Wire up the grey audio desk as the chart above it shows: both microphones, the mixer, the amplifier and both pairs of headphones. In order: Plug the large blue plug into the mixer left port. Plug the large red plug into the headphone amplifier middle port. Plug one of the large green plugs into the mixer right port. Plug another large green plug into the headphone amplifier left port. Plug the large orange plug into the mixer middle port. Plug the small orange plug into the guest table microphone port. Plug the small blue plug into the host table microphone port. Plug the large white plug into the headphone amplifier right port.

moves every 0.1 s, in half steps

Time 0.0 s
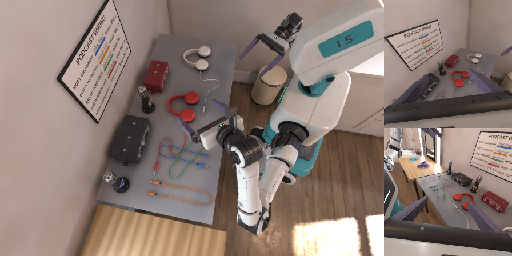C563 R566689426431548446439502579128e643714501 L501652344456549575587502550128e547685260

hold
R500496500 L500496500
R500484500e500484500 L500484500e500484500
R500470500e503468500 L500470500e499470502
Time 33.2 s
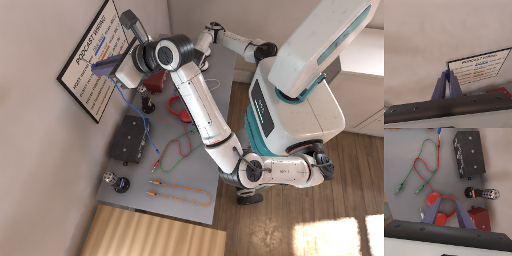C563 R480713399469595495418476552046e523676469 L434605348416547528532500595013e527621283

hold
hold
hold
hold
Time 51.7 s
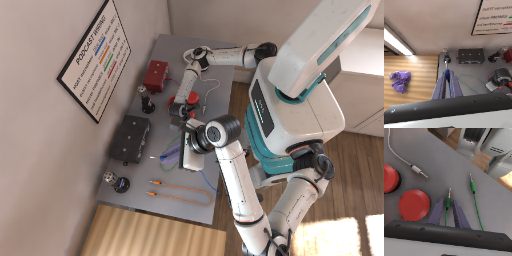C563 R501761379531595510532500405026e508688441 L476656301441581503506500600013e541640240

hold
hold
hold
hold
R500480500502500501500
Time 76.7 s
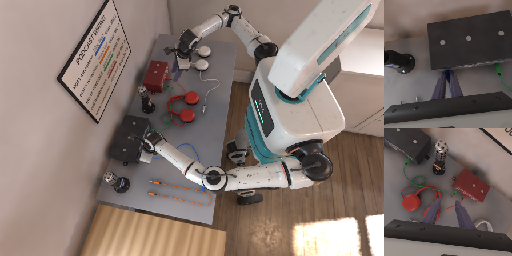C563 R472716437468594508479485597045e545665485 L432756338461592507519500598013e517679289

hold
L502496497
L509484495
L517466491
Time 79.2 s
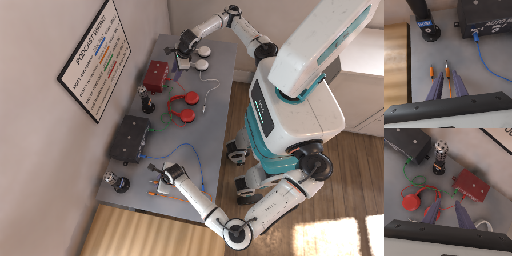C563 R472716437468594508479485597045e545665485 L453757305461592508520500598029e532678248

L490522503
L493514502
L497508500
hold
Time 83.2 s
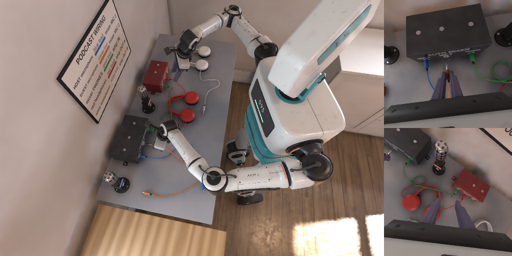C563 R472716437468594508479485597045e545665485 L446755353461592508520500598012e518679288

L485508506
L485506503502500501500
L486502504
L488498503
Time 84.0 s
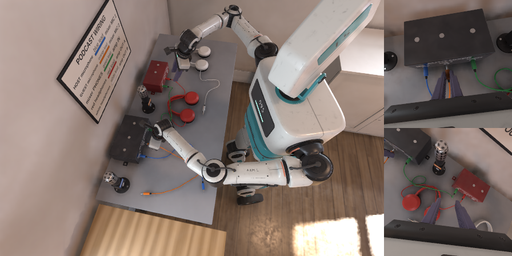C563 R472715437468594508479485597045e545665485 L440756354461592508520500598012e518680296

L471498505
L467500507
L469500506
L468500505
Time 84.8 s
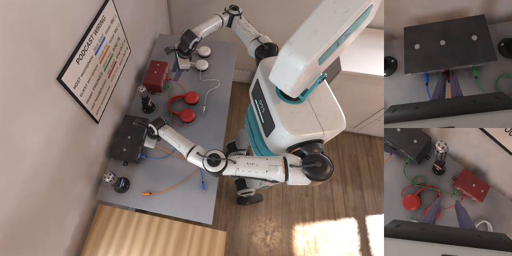C563 R473715437468594508479485597045e545665485 L435756355462592508520500598012e518680304

L503500500
L506500499
hold
hold
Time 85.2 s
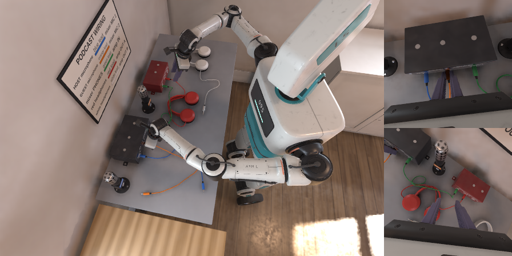C563 R472716437468594508479485597045e545665485 L435756355460591508520500598012e518680301

L506500499500500497510
hold
hold
hold
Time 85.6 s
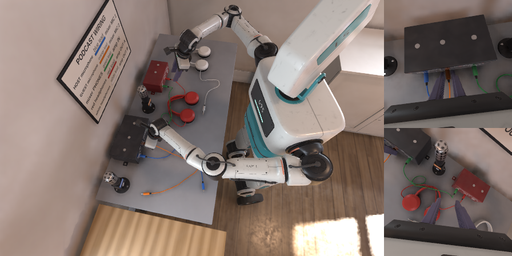C563 R472716437468594508479485597045e545665485 L436756355461592508520500598022e518680301

hold
hold
R500502497 L500498500
R498506483497502500500 L507482498
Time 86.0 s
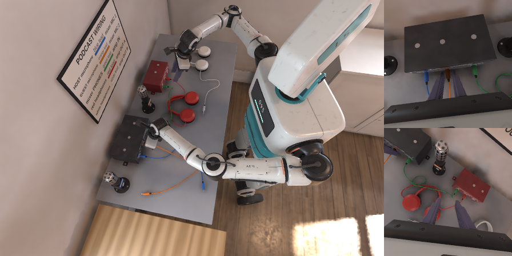C563 R472716436468594507480485597045e545665485 L436755355461592508520500598022e518680301

R495512465496506499500 L516466492
R491518441494512501500e455514477 L526448480503494500500
R488526419492516501500e441520465 L535434469507486498524
R487530405489518501500e434526458 L543428455509480495500
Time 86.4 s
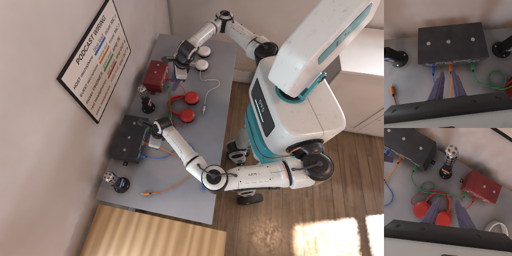C563 R470721421468595505489491599045e536668480 L443743350460591508513496599022e517674289

R484534398489520501500e430530449 L549432442512472494500
R485530406490518503500 L552446429513466493500
R488524419493516502500 L555458421515464491500
R492520443494512501500 L559474419513462493500
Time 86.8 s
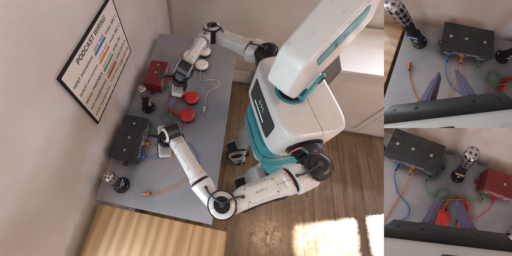C563 R467727401468595503503498600045e521674468 L454731334462592508487486598046e520670268

R494514462494508501500 L559488419512460492500
R497506482 L559496419512460492500
L559496417511458493500e545498428
L560494415511458493500e550492428
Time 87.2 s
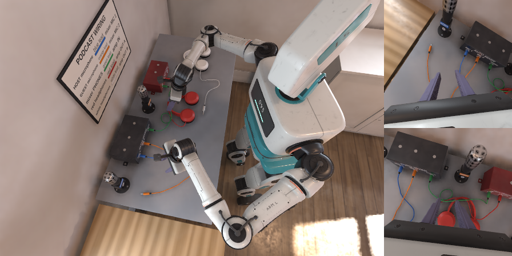C563 R466728398468595502506500600045e519676464 L467729315463593505457478588046e529670250

L559490419511460493500
L553486427508464493500
L544484438507470495500
L532490454505478497500
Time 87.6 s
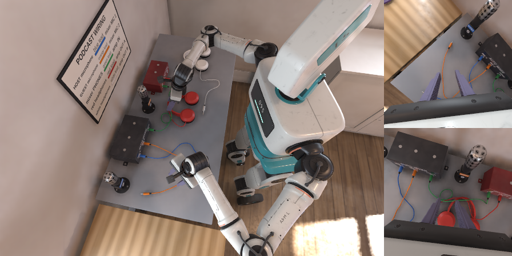C563 R466728398468595502505500600045e519676464 L478726300465594502436474572046e541669237

L521494471502484497500
L510498485
hold
L500500500
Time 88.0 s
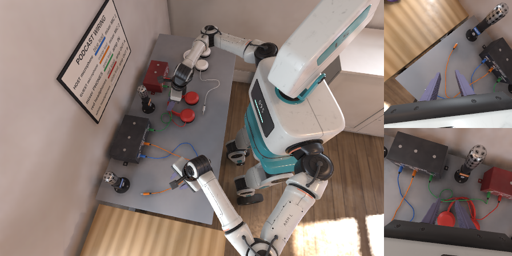C563 R466728398468595502505500600045e519676465 L480726298466594501432475569046e544669234

L500500500500500500500
L500500500 B499500501
B499500509
B500500523
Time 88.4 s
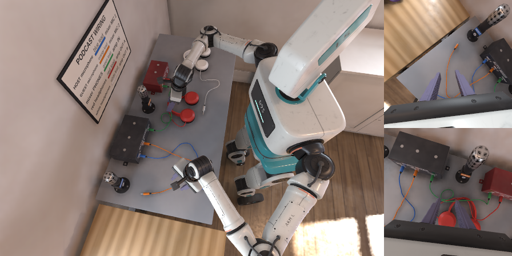C563 R466728396468595501503500600045e518676464 L482726296466594501431475567046e545669233

R500500497 B501500539
L500502497 B500500552
R500500497 L502500497 B500500561
B500500565
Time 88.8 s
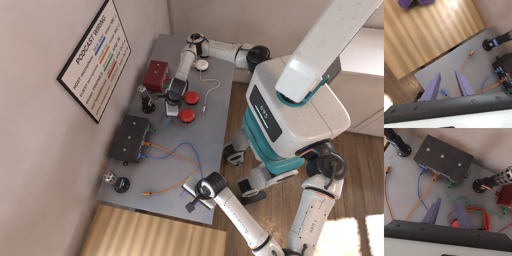C563 R461728373468595496487500599045e502676450 L493726277466594495420474555046e565669227

B500500566
B500500562
L500500500 B500500554
B500500542
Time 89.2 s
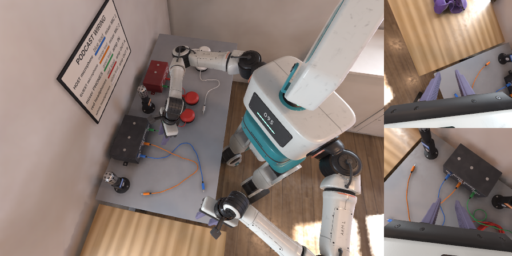C563 R460728348469595490469499595045e486676430 L509726259468594489412474540046e590669223

L499500502 B500500527
R500500503 B500500512
R500500503500500500500 L498500503
hold
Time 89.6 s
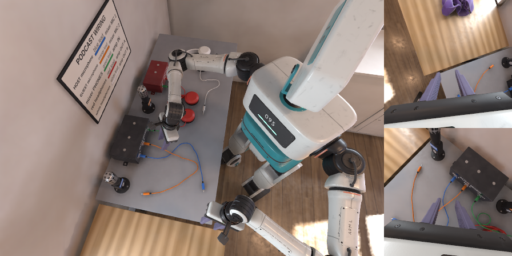C563 R460728344469595490466499594045e482676425 L512726257468594488411474537046e596669223

hold
R500500500
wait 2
R497504485500502500500
R492510465498506499500
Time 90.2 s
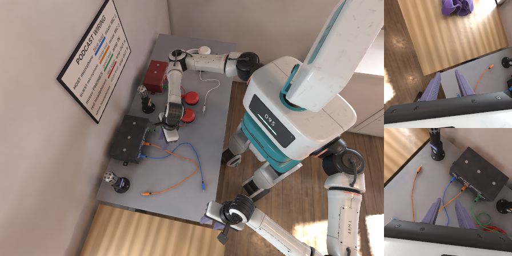C563 R460729342469595490466499594045e482677424 L512726257468594488410474537046e596669223

R485516445496508499500
R482520429496510499500
R479524414496512499500
R475526403496514499500
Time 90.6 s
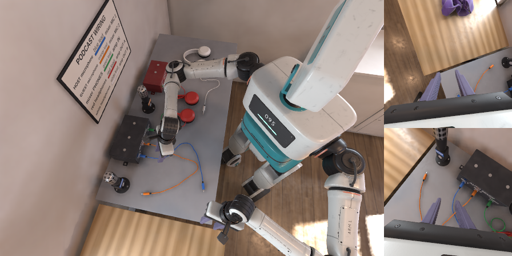C563 R456733327470595489474503596045e479680408 L512726257468594488410475537046e596669223

R473528399497516500500
R472528398499516502500
R473528399502516504500
R474530405505516504500
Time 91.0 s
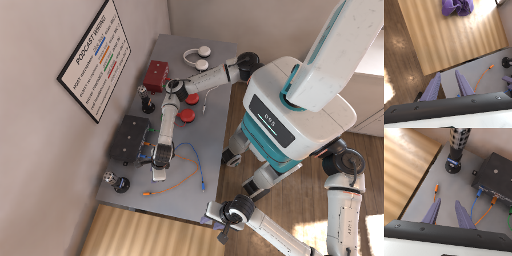C563 R450740305469595494486502599045e481682383 L512726257468594488410475537046e596669223

R474536423503512502500
R475540444500508503500
R479534468499506504500
R487528487
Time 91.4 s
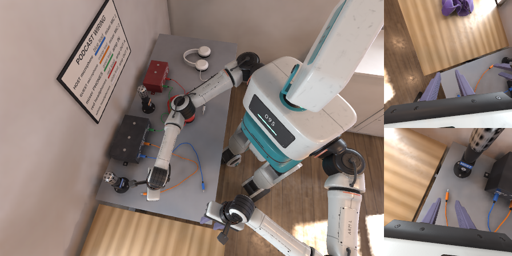C563 R445748292468595499494499600045e488682365 L512726257468594488410475537046e596669223

R493516497
hold
hold
hold
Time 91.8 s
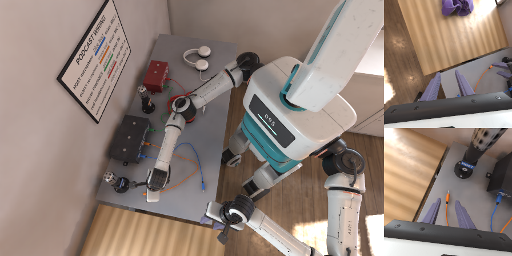C563 R444750291467594498494500600045e489683364 L512726257468594488410474537046e596669223

hold
R496508499500500500484
R494518498
R491528498
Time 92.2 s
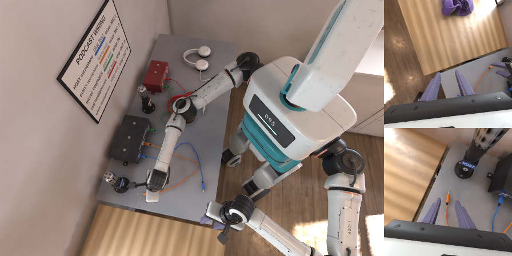C563 R443752291467595498494500600035e489683364 L512726257468594488410474537046e596669223

R487534497
R488534498
R488530498
R491522498
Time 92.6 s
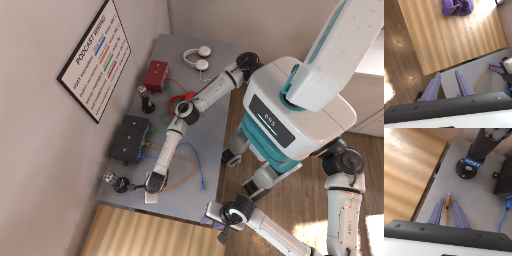C563 R440760291468595498494500600029e492685361 L512726257468594488410475537046e596669223

R494516501
hold
R500502500
R500500500500500500471
hold
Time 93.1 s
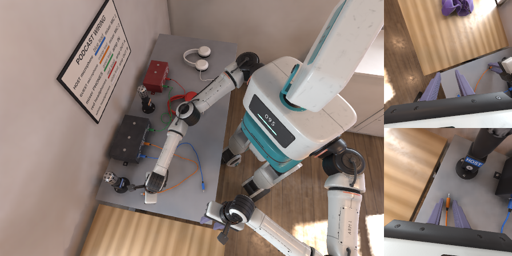C563 R440761291467595498494500600029e493686360 L512726257468594488410474537046e596669223

hold
hold
hold
hold
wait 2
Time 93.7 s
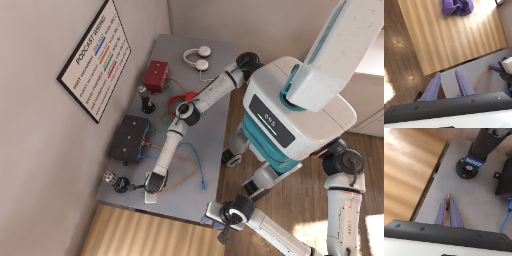C563 R440761291467595498494500600010e493686360 L512726257468594488410474537046e596669223

R500482500
R502458504
R504434521498500499500
R506420541494502498500
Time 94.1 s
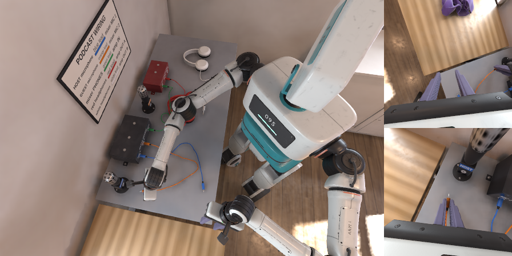C563 R440750294467594497494501600010e489683365 L512726257468594488410474536046e596669223

R510418564493504497500
R515422587493504497500
R516424595491504498500
R518428599491504495500
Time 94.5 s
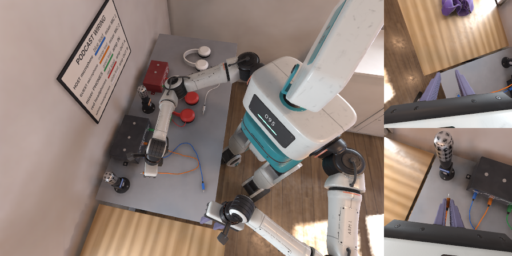C563 R444732313467594490496509600010e480680389 L512726257468594488411474537046e596669223

R519440605494506495500
R519454610497506498500
R522474617501508498500
R523490621504508498500
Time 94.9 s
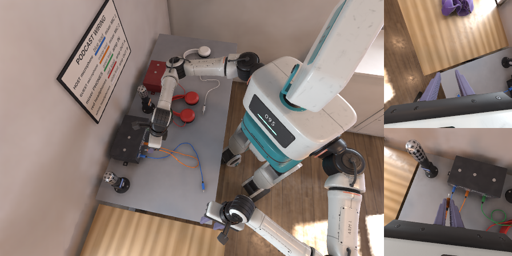C563 R449724338468594489502512599010e480677414 L512726257468594488411474537046e596669223

R523498621505508497500
R522500623505508497500
R522502623506510499500
R522508623506510499500
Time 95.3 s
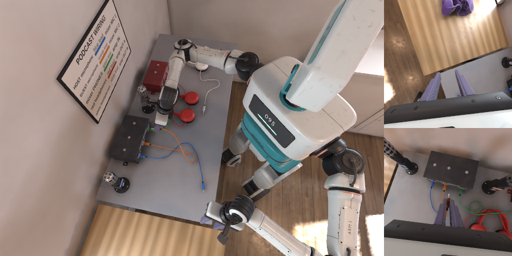C563 R454724365467594494508509599010e488674438 L512726257468594488411474537046e596669223

R513520621507508498500
R506534617507508498500
R500548612506508499500
R493556607506508499500
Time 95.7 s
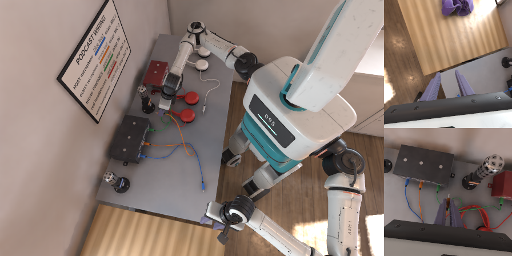C563 R455731387468595500513505599010e503666458 L512726257468594488411474537046e596669223

R490562602506506499500
R488562595506506499500
R483558576504506501500
R478552554
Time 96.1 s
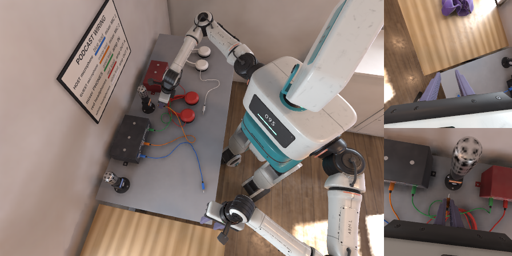C563 R451746409468595505518501598010e512660465 L512726257468594488410474537046e596669223

R478540531503502500500
R482528513
R489514504
hold
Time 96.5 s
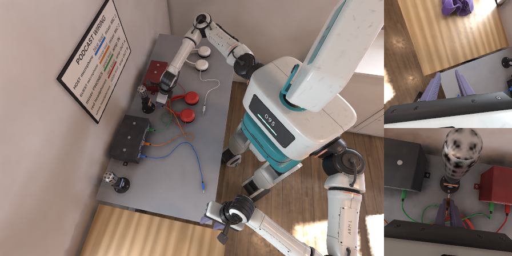C563 R448751412469595506519500598010e511661465 L512726257468594488410474537046e596669223

hold
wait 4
R496502499
R490502500
R486502502
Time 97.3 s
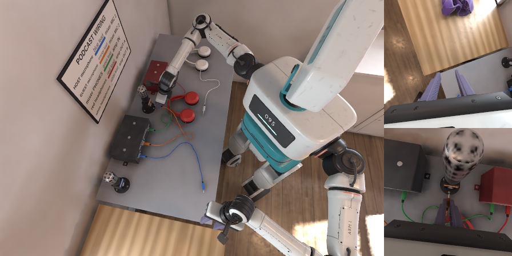C563 R447752412469595506519500598010e510662464 L512726257468594488410474537046e596669223

R482502503500500503500
R481502505
R483502505
R486500502
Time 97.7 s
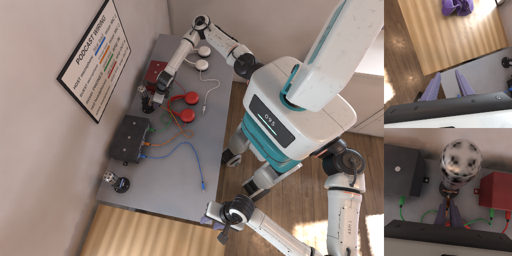C563 R443752413468594506519500598010e509663464 L512726257468594488410474537046e596669223

R487500500
R486500502
R482498503
R479498504
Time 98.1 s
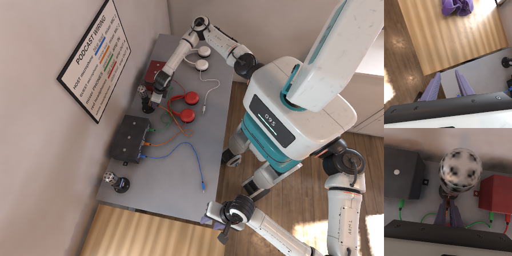C563 R440752414468595506519500598010e508664463 L513726257468594488411474537046e596669223

R476500504
R478498503
R476498504501500506500
hold
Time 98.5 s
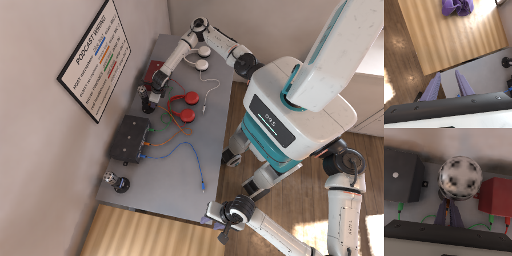C563 R439752414469595507519499598010e508665462 L513726257468594488411474537046e596669223

R486498502
R493498499
R501498498499500504500
hold
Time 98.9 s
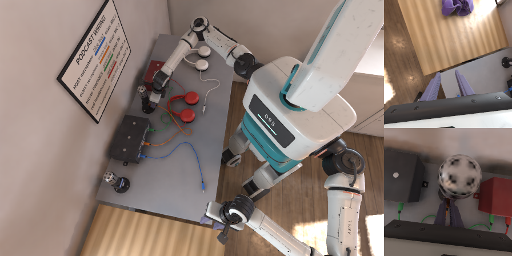C563 R439752414468594506519500598010e508664463 L512726257468594488410475537046e596669223

R501498498
hold
hold
R501498498500500500510 L499506514501496498500
R504496498 L498512534500492497500
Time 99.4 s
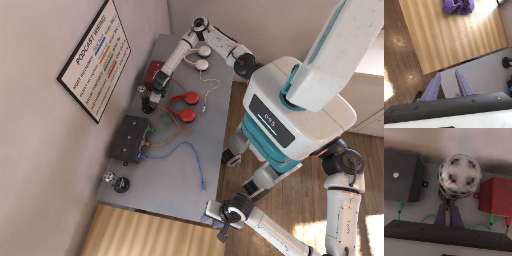C563 R439752414468594507519500598010e508664463 L512727259469594487409475534046e595669224

R508482496 L496518553499486494500
R516464492500498500500 L495524570501480493500
R526442480500492500500 L494528585499476492500
R532436469501486498526 L495532593496474489500
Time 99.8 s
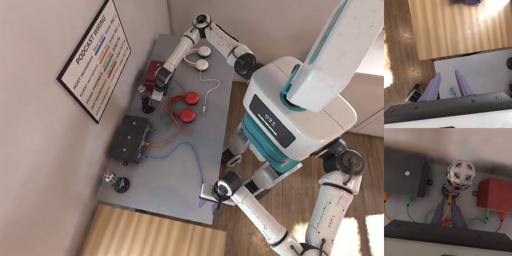C563 R443743410467594505515500599030e510662464 L511732276478596482404481520046e580672231

R539438452502478497500 L492532593493474487500
R544442438504470498500 L492532593490474484500
R543446427504466498500 L494532590487474484500e403500602
R541450423504464498500 L495532583484476485500e417484600
